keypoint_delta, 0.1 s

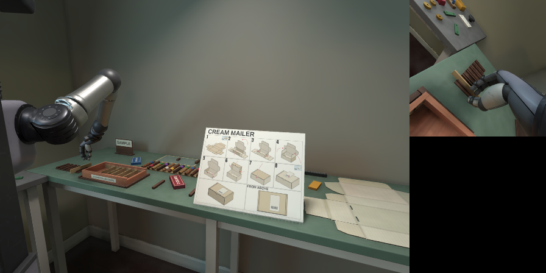R -610 334 1059, -1 100 -1, -93 -1 38, 10, tips 12 28 104, 20 51 105, 5 51 105, -8 34 55. Base. Camera 411, 0 20 98, 100 -1 0

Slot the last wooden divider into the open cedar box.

R459519511506499502498500505t500500500i500499500m500501500r500500500 B500500500
